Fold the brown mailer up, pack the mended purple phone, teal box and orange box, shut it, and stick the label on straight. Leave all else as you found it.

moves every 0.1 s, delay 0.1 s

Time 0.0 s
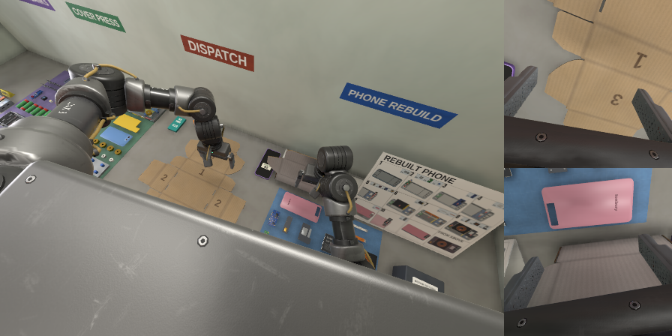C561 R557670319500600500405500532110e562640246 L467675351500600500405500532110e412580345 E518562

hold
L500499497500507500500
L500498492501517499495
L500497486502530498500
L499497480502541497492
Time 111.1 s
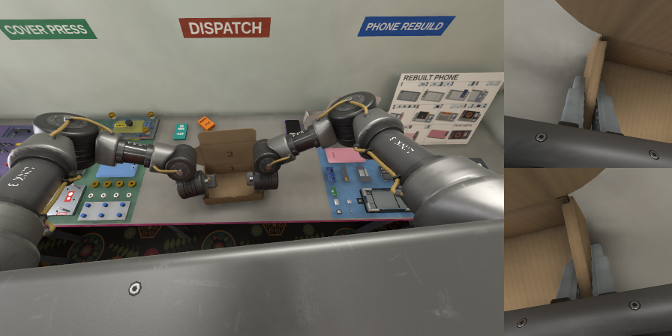C560 R508682343496589546600500509009e561587333 L455677338496587550600500509009e403584316 E494560

hold
L499507502
L499512502
L500517501
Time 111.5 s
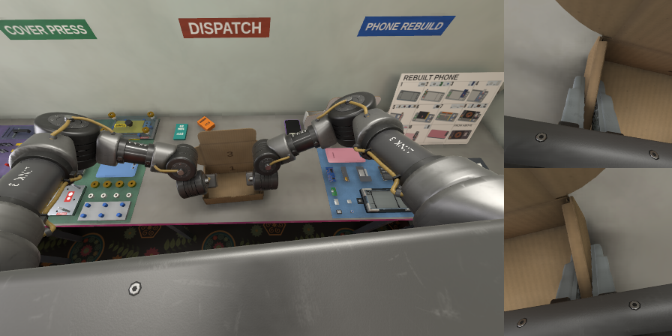C560 R508682343496589546600500508009e561587333 L455677338495587550600500509009e403584316 E494560

L500521501
L500522501
L500521501
L500520501500500500500
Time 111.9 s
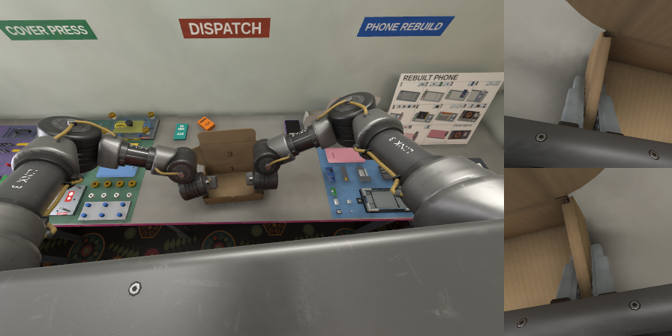C560 R508682344496589546600500508009e561587333 L455680339495586550600500509009e403586316 E494560

hold
hold
hold
hold
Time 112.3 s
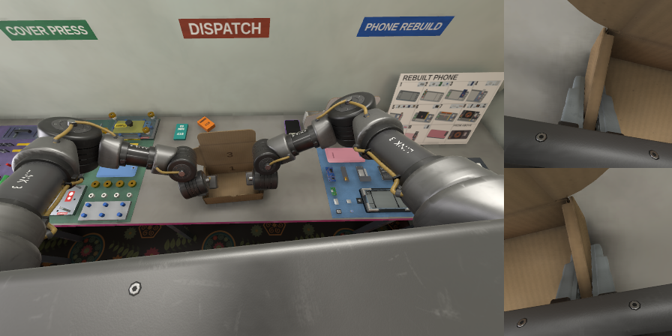C560 R508682344496589546600500508009e561587334 L455682339495588547600501509009e403587316 E494560

R500503503 L500507503
R500499503504500500519 L500500503504500500519
R500495503 L500495503
R500489502504501501500 L500488502504500500520
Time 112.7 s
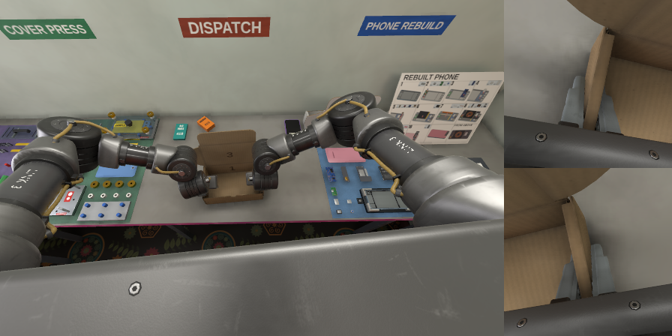C560 R508681343496588546600500508009e561587332 L455681338495588547600500509016e403586314 E494560

R502471495499502501500e499483506 L499470494499497498500e499484506
R505453489494504502500e499462513 L497452486493494496503e499468511
R515444489489504501500e504439519 L488445476489488495500e498449516
R528449490487503500500e516429517 L477454466486482494505e494442513
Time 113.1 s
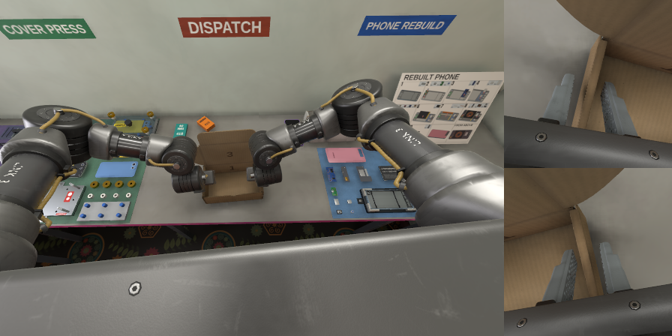C560 R509669341496590544600502505028e561581335 L454668335497590543599497514032e402580317 E494560

R544462494486500498500e540441511 L465471457486475493500e486445506
R555474498486498498497e560461502 L459486451486471493505e473463494
R560483505486495497500e572474494 L455495447486469493500
R555487515486493497500 L455498446486469493505
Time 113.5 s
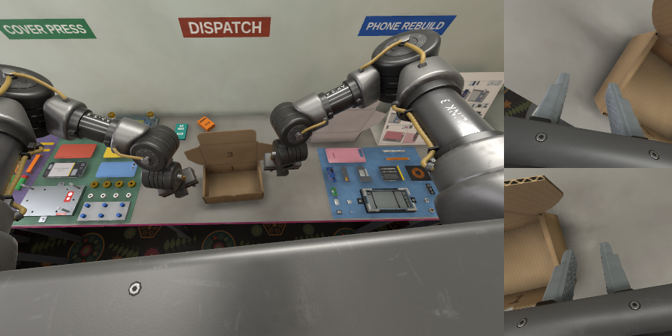C560 R526655339497596527600501505028e574559339 L441658319494596526589493545042e397561319 E494560

R532492532487491497500 L454499446486469493500
R508495547487490497500 L454499448487470493500
R489498556489490497500 L461500456489474494500
R481499557490490498500 L470500466491480495500
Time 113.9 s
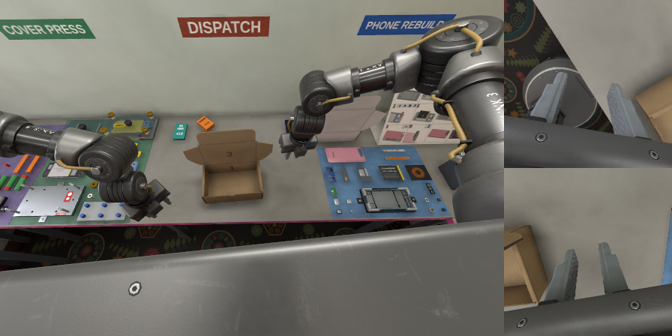C560 R536652352499599510599500517025e590552336 L424657299497600507564496577047e375559307 E494560

R482500548493491499500 L484500481494489497500
R487500537495493499500 L495499492497496499503
R494501522497496499500
hold
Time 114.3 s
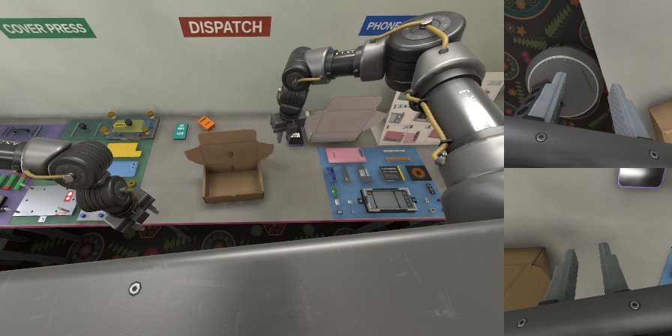C560 R531651369500600500596500527025e577552339 L419657292500600500552500585050e364559296 E494560

R500501501 L500501500
hold
hold
L500500500
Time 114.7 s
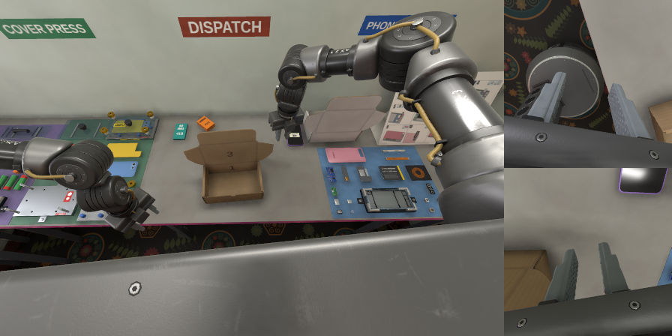C560 R530651370500600500596500528025e574552339 L419657293500600500553500585050e364559296 E494560

hold
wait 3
L499500499
hold
L500499499
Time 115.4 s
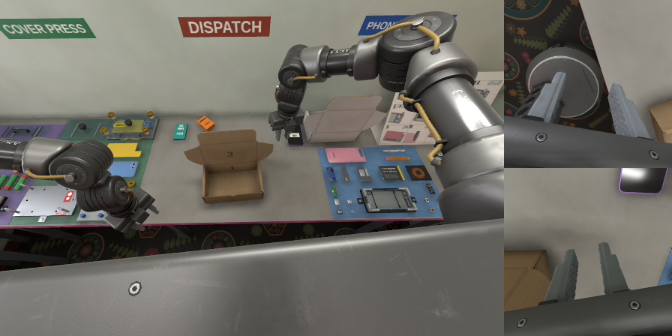C560 R530652370500600500596500528025e574552339 L418657293500600500553500585050e364559296 E494560

hold
hold
hold
B504500499
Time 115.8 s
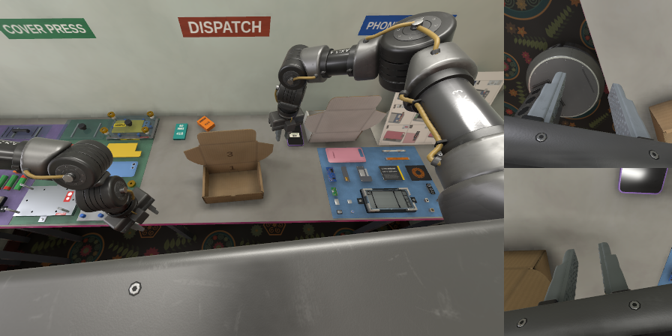C560 R530652370500600500596500528025e574552339 L418656292500600500553500585050e364559296 E494560

B517500495
B533500490
L500502504 B546499486
B549499484
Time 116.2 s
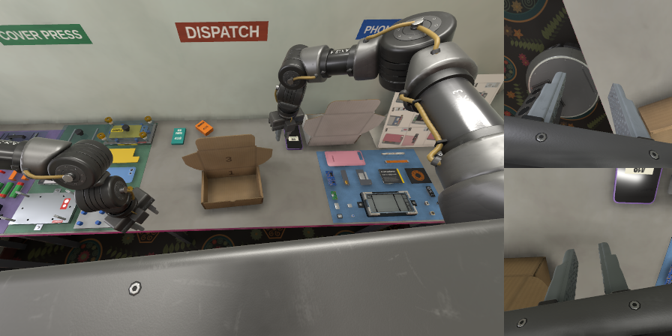C560 R530651371500600501596500528025e574553340 L418656293500600501553499585050e364559295 E494560

B545499486
B532500492
B515500497
hold
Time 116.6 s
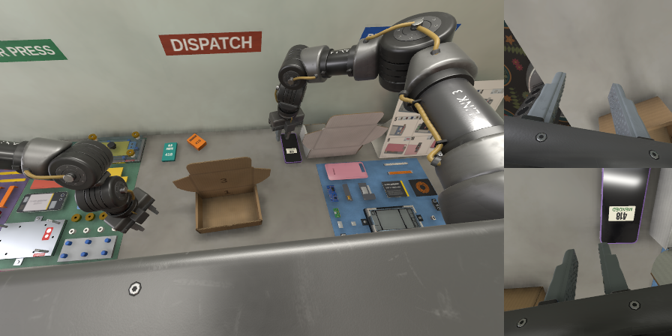C561 R530653368500600499596500528025e574552335 L418657291500600499553501585050e364559291 E494560

hold
hold
hold
hold
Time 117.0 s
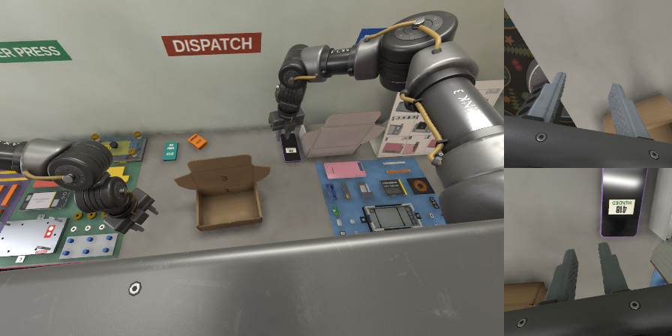C560 R530650371500600501596500528025e574552342 L418656293500600501553499585050e364559298 E494560

hold
hold
hold
hold
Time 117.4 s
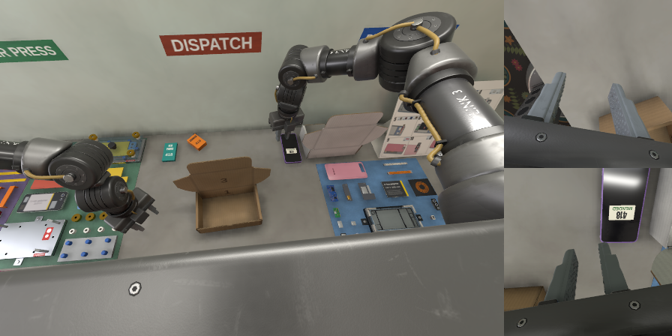C560 R530652370500600499596500528025e574552338 L418657292500600500553500585050e364559295 E494560

hold
R498508509500504500500
R496516517500508500500
R495525524500513500500
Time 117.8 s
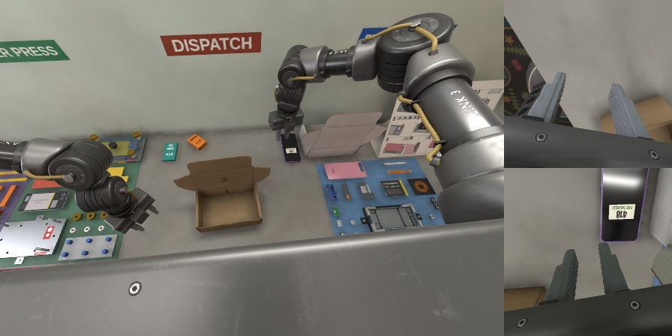C560 R530653371500600500597500525025e573553339 L418657292500600500553500585050e364559295 E494560

R496530526500515500500
R507535522500512500500
R519537516501508500500
R530537509501504500500
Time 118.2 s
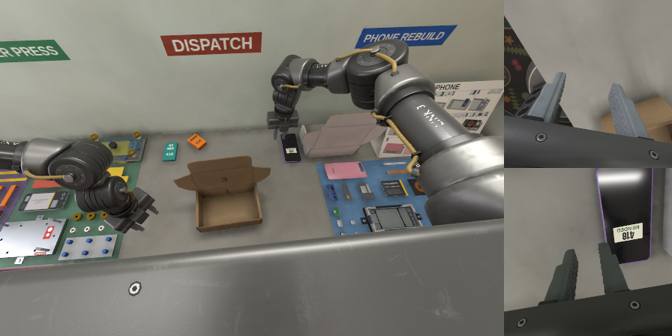C560 R531665380500600499600500509025e564563339 L418657292500600500553500585050e364559296 E494560

R533536504
R527531500
R518526499
R508519500
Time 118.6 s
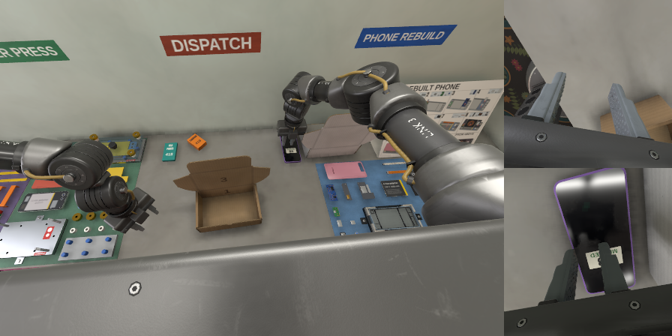C560 R541678382500600500600500506025e565573337 L418656292500600500553500585050e364559296 E494560

R501514500
R495508500
R489504499
R480504499
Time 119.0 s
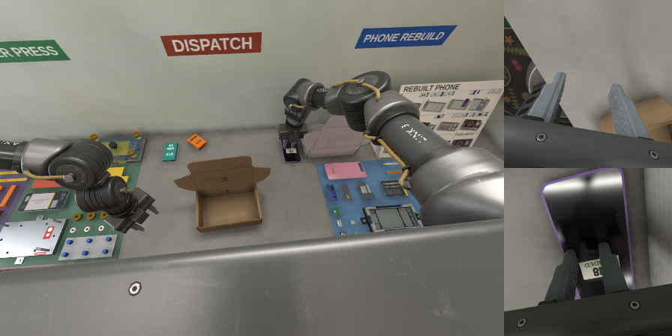C560 R542682382500600500600500506025e565577336 L418657292500600500553500585050e364559296 E494560

R474504499
R471504498
R472503498500500500515
R480501498
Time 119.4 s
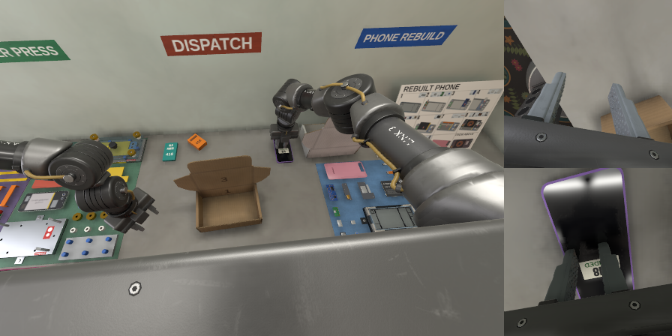C560 R533682382500600500600500506025e557578335 L418657292500600500553500585050e364559296 E494560

R491497499500500500540
R504492499
R512487499500500500540
R512488498500500500540
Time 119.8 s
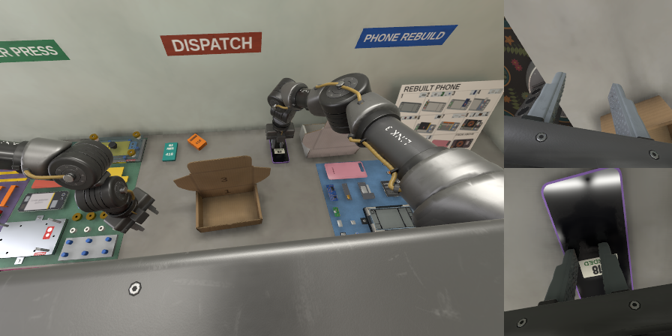C560 R530680381500600500600500506029e554578335 L418657292500600500553500585050e364559295 E494560

R506492498500500500540
R500497499500500500535
hold
hold
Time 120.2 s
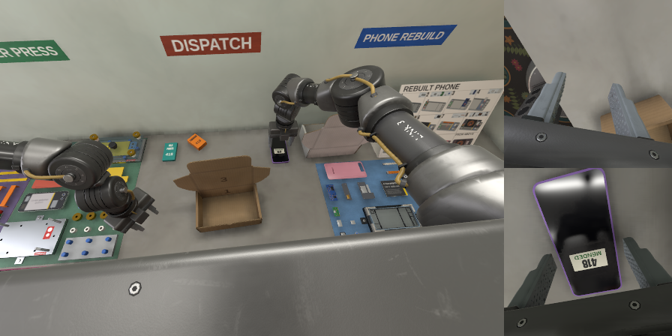C560 R532677381500600500600500506085e559574337 L418657292500600500553500585050e364559296 E494560

hold
hold
R501499500
hold
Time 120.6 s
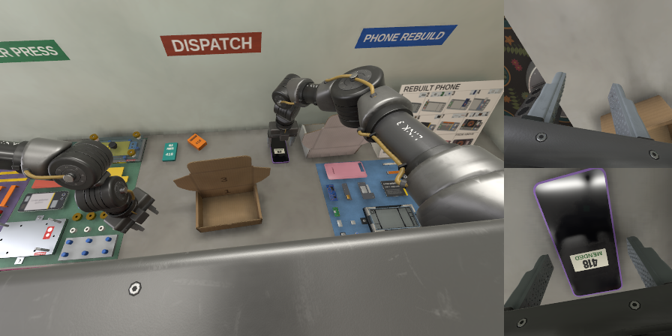C560 R532677381500600500600500506086e559574336 L418657292500600500553500585050e364559296 E494560

hold
hold
hold
R500501500
R499504501
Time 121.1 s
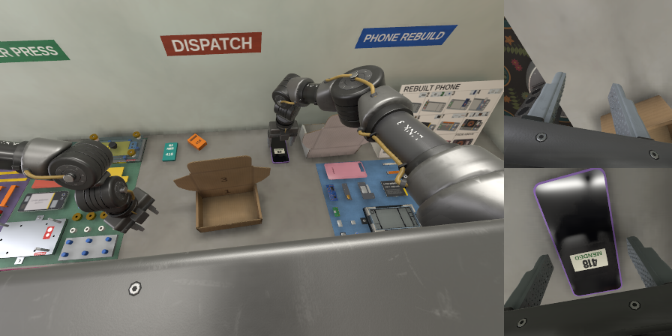C560 R532677381500600500600500506086e559574336 L418657292500600500553500585050e364559296 E494560

R498506501
R498506501
R499505501
R500506501
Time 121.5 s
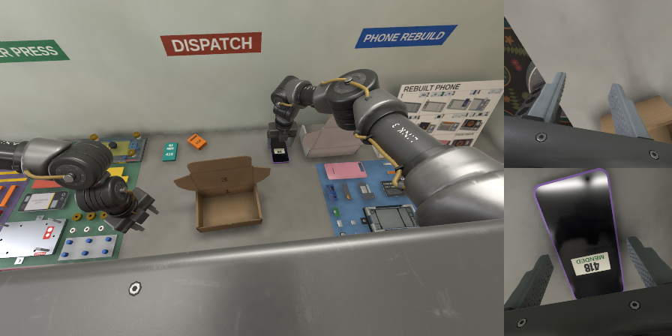C560 R532679381500600500600500506086e557576336 L418657292500600500553500585050e364559295 E494560

R500507500
R500507500
R500506500
R500506500
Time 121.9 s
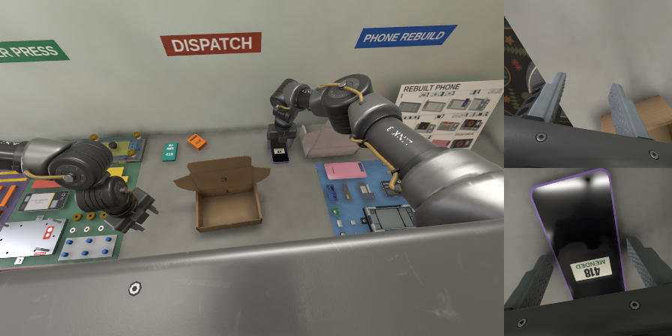C560 R532682382500600500600500506086e555578335 L418657292500600500553500585050e364559296 E494560

R500505500
hold
R500501500
hold
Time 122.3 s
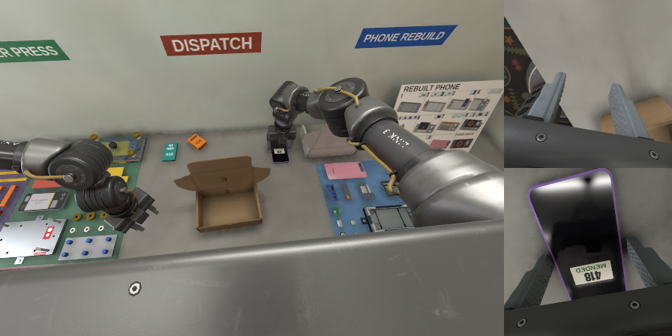C560 R532683382500600500600500506086e554580334 L418657292500600500553500585050e364559296 E494560

R500500500500500500485
hold
hold
hold
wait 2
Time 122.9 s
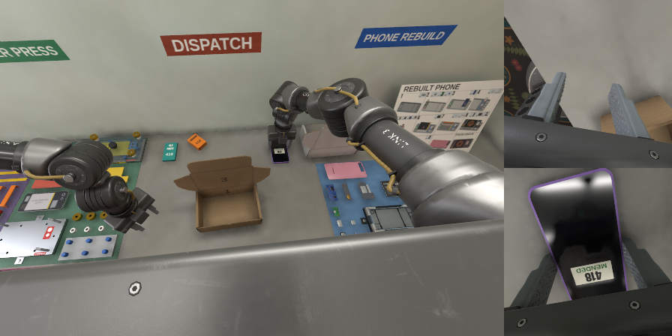C560 R532683382500600500600500506075e554580334 L418657292500600500553500585050e364559296 E494560

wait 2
R498486498 L497500514502510501503
R494471495 L493501530504521502509
R486454490 L488501549507534504500
R480445482 L485502560508542505505
